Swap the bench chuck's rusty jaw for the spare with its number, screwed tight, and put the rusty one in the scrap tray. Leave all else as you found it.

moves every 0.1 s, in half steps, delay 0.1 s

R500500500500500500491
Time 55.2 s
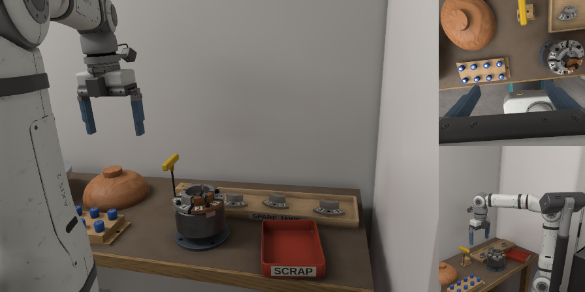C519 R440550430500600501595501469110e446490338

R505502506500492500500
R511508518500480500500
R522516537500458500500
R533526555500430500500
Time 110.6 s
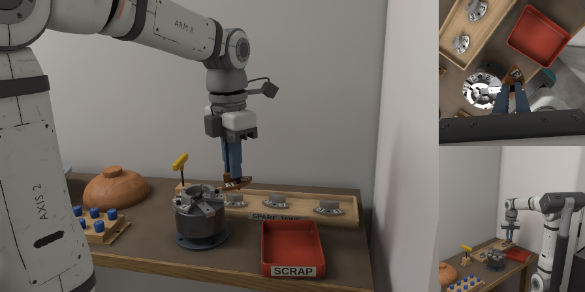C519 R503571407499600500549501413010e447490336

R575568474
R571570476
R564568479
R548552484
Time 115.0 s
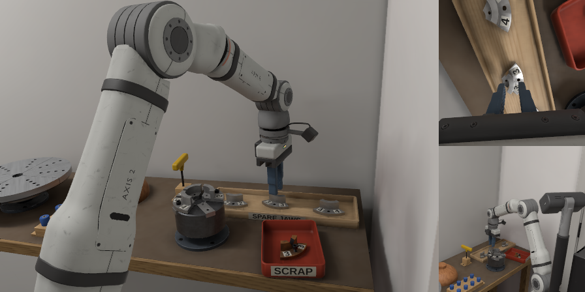C519 R526600446500600500450500413022e477504378

R500528500
R500516500
hold
hold
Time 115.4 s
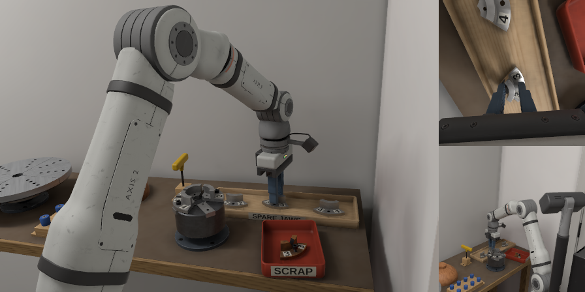C519 R526604446500600500450500413022e478505379

hold
R500500500500500500478
hold
hold
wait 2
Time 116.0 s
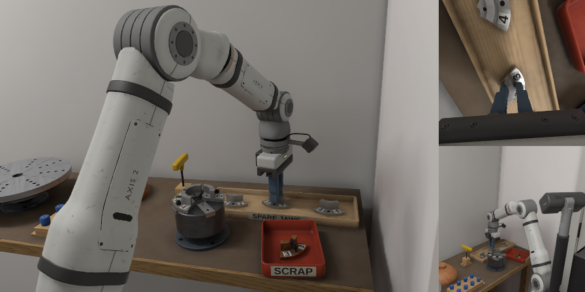C519 R526604446500600500450500413011e478505379

hold
R500498500
R500488500
R500474500
R494450495500492500500
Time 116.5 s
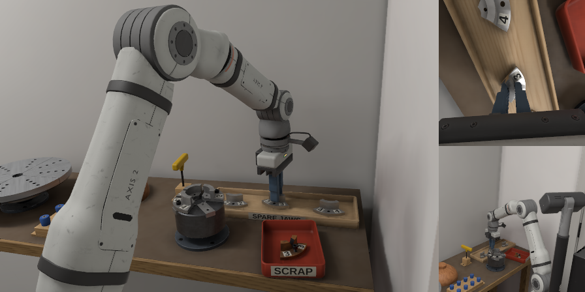C519 R526602446500600500450500413011e477505378

R484426488500482500500
R468414476500470500500
R454414462500462500500
R442424453499456502500
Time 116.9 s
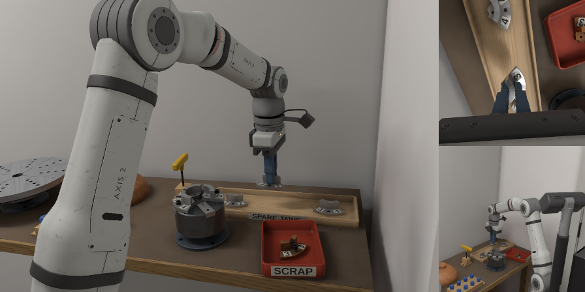C519 R522588443500600500464501407011e473501373

R436432449499454502500
R431440445499452502500
R428446443500450500500
R425456440500448500500
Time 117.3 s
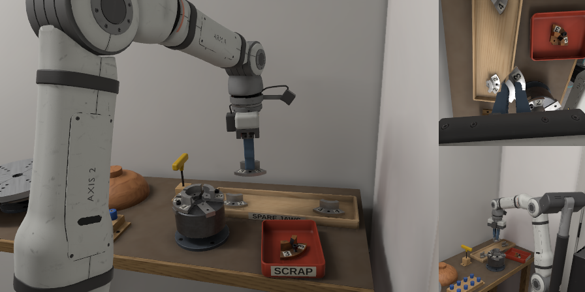C519 R508574432500600500497500400011e462494359

R422466438499450502500
R423482436499454502500
R423500436499456502500
R436530449499462502500
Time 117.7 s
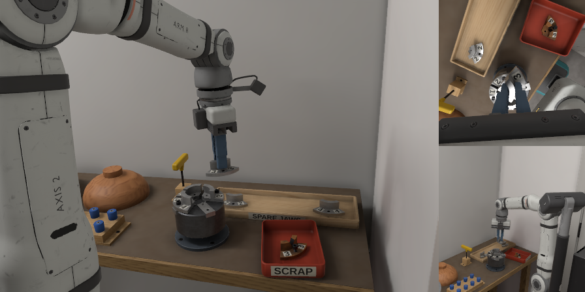C519 R493569419500600500532500405010e450490342

R457558467499470502500
R481564485499482502500
R494548495
R498526499
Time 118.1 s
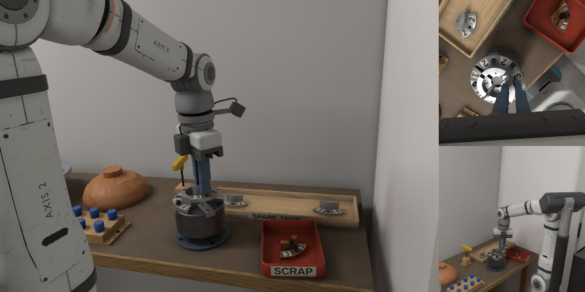C519 R485580413500600500549500413010e446490335

hold
hold
hold
R500502500
R500504500501502498500
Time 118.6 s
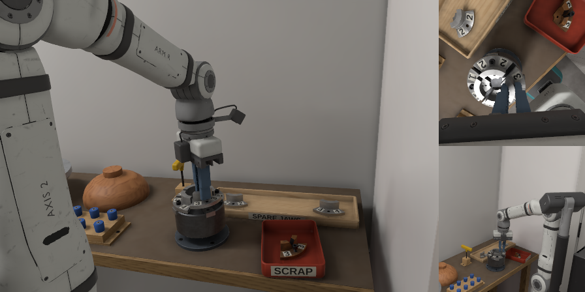C519 R485582412500600500548500413010e447490336

R500504500
R500504500
R500504500
R500506500
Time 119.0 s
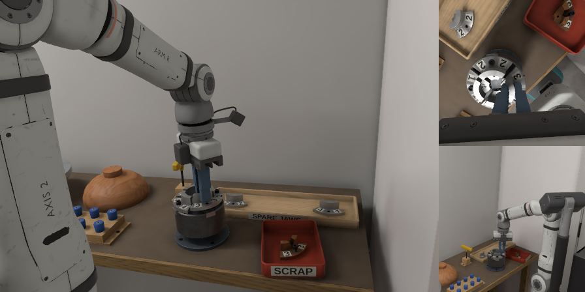C519 R485583413500600500548500412010e447490336

R500506500
R500506500
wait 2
R502504501
R502502501
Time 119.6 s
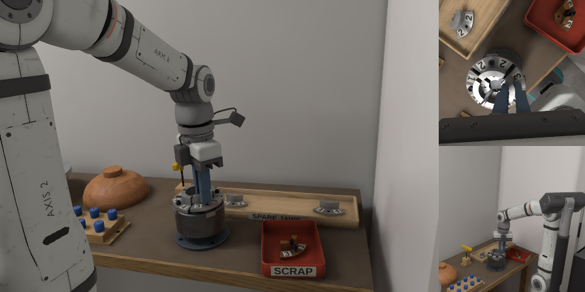C519 R485584413500600501548501412010e447490336

R503502502
hold
hold
hold
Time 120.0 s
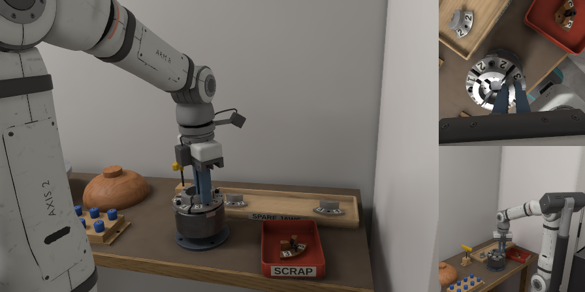C519 R485584413500600500548500412010e447490337

hold
R500500500
R500504500
R500506500
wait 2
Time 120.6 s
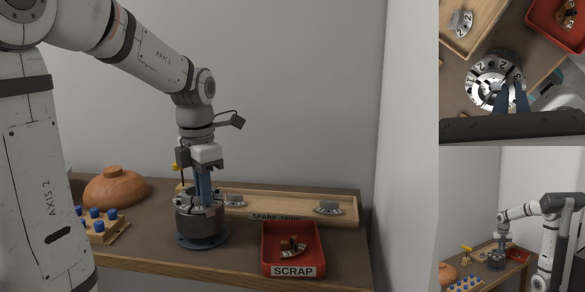C519 R485585413500600500548500412010e447490337

R500502500500500500511
hold
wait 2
R500496500
R500482500
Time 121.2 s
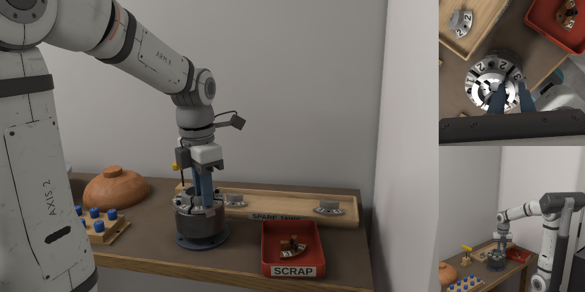C519 R485585413500600500548500412021e447490337

R501466498500504500500
R515446494500520500500
R534438486500540500500
R562458475500562500500
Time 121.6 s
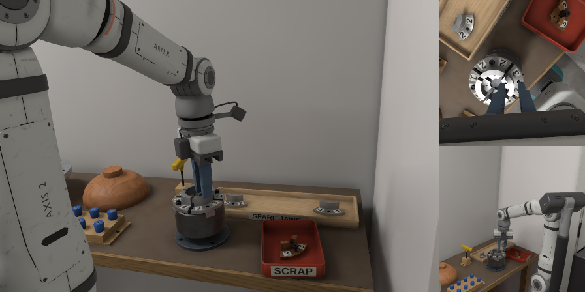C519 R486579412500600500543500410021e446490335

R585494467498580499500
R596524463497590500500
R598542461500596500500
R593554460501596498500
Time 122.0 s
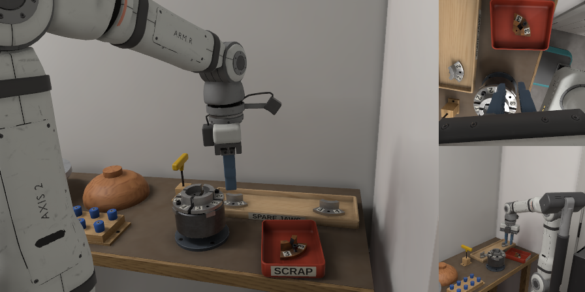C519 R502575406500600500491500400021e448490337

R589560462498594499500
R583564468498586499500
R576564470498574499500
R555554477500552497500
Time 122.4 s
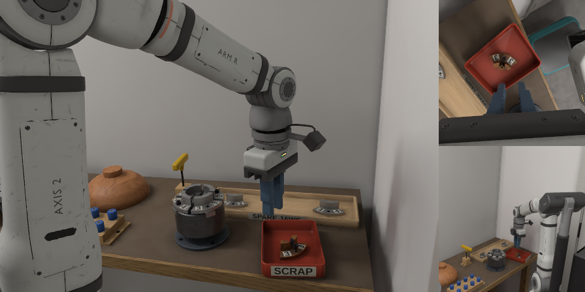C519 R520587399499600500432499427021e457491344

R534538486500530497500
R512520494500514497500
hold
R500500500500500500500
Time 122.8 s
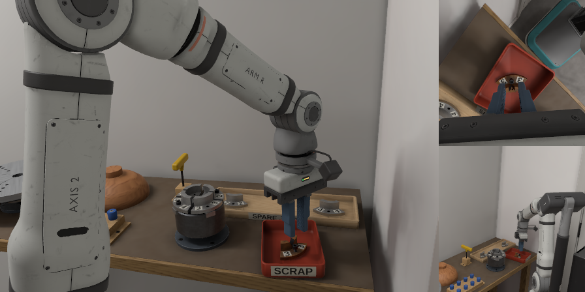C519 R528595395500600500415500448021e463492348

hold
hold
R499510502500498500500
R499520502500496500500
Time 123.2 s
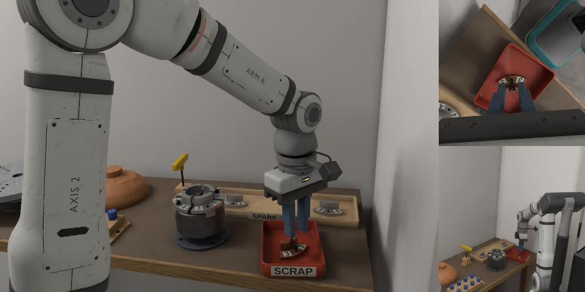C519 R528595396500600500415500448021e464492348

R499532502500494500500
R499536502500494500500
R498532499500496500500
R500522500
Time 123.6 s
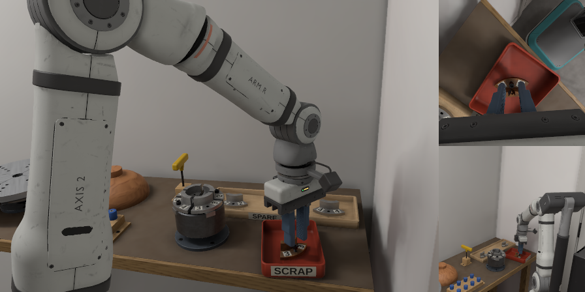C519 R528601396500600500417500445021e466493350

R500510500
hold
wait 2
R500500500500500500479
hold
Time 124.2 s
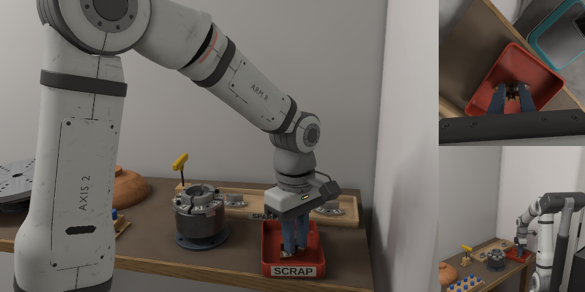C519 R528604396500600500417500444021e467493351

hold
hold
hold
hold
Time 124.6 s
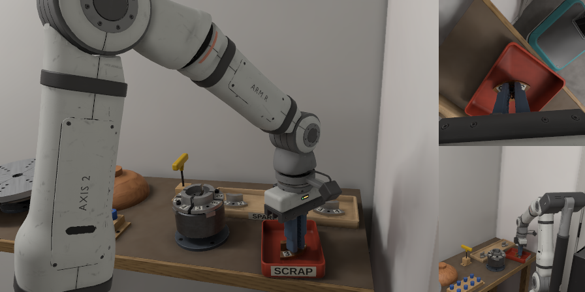C519 R528604396500600500417500444009e467493351

R500492500
R500476500
R497448500
R493420502500502500500
R480404507500504500500
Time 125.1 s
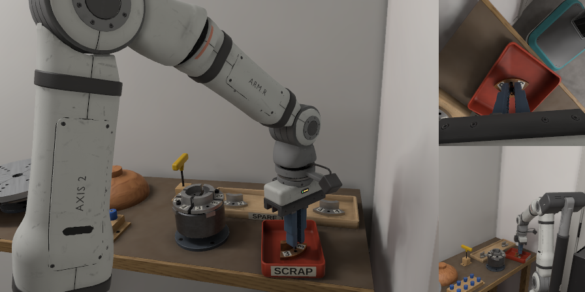C519 R528599396500600500417500444009e465492349

R460400512500504500500
R440412519500504500500
R421430525500506500500
R407454530499506502500
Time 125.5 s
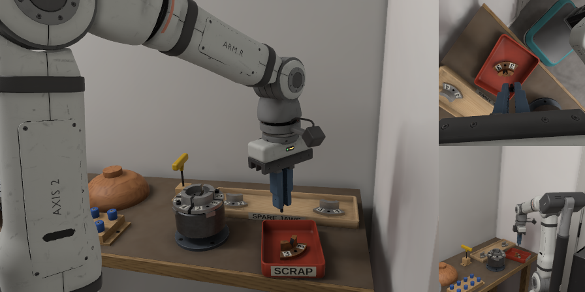C519 R520579398501600500415501447009e454490342

R397474532499506502500
R395494533
R397512532502504501500
R414520527502504501500
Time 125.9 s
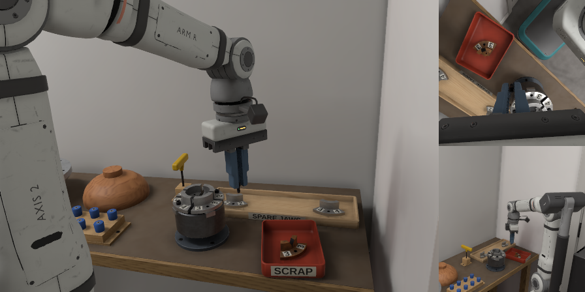C519 R500573404501600499413500450009e446490334

R443524519
R469520511
hold
hold
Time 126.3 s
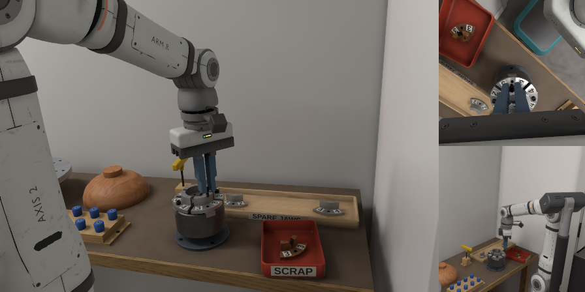C519 R487577408500600500413500452009e445490332

hold
R502504501
R502510501
R502518501
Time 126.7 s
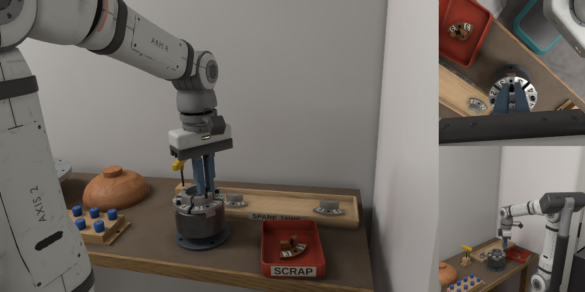C519 R487578409500600500413500451009e445490332

R502522501
R500522500
R500520500
R500516500
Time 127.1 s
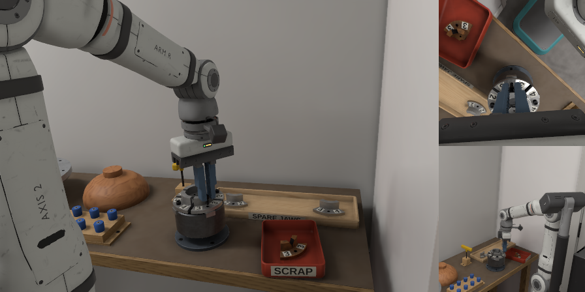C519 R487582409500600500413500451009e446490334

R498514499
R498510499
R498508499
hold
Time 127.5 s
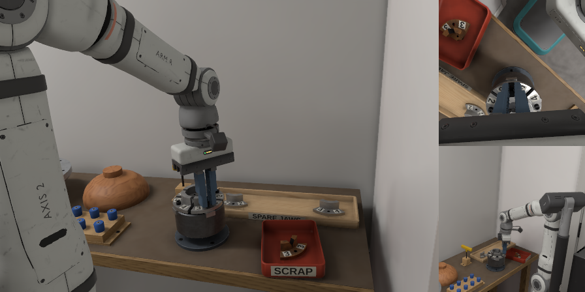C519 R487585409500600500413500451009e446490335

hold
R498504499500500500540
R498504499500500500540
R498504499500500500540
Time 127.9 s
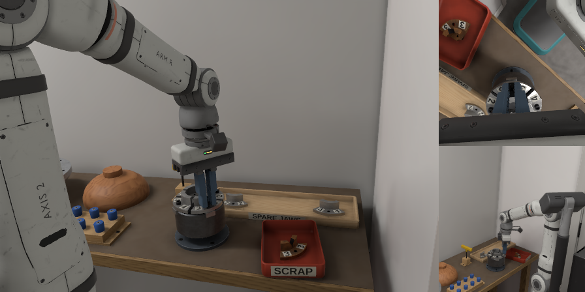C519 R487585409500600500412500452009e446490335

R500502500500500500540
R500500500500500500540
R500500500500500500540
R500500500500500500540
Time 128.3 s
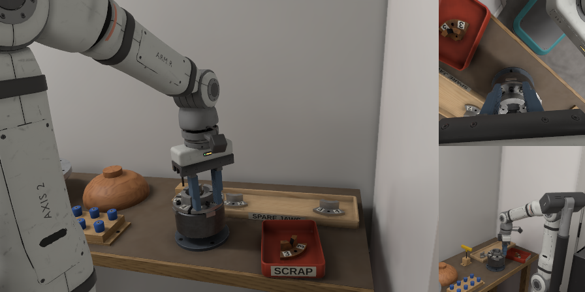C519 R487585409500600500412500452045e446490335

R500498500500500500540
R500498500500500500540
R500500500500500500535
R500500500
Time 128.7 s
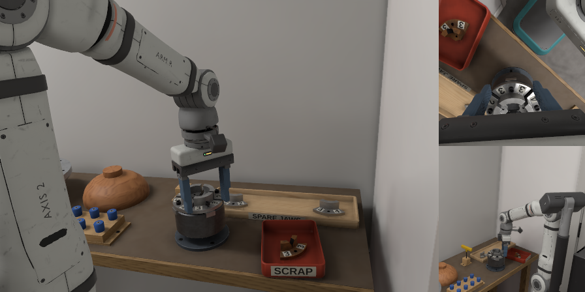C519 R487585409500600500412500452076e446490335

hold
hold
hold
hold
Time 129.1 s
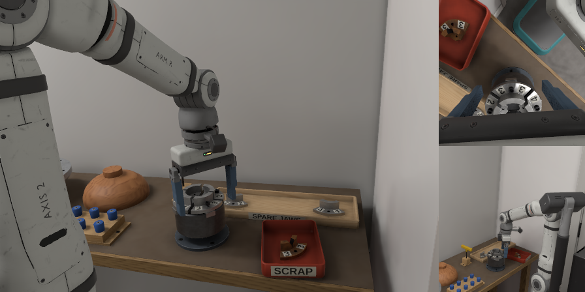C519 R487585409500600500412500452102e446490335

hold
R500498500
R500484500
R499468502
R498440506500492500500
R495420516500484500500
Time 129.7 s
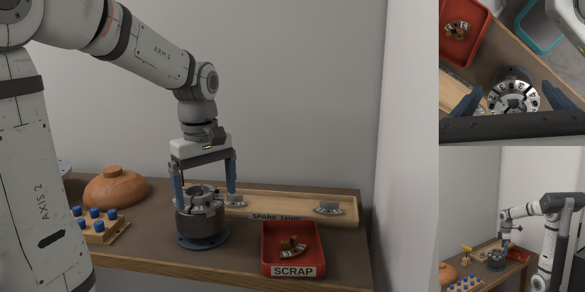C519 R486581409500600500413500451102e446490334

R489412537500478500500
R481418558499474502500
R475434576499468502500
R469450587500466503500
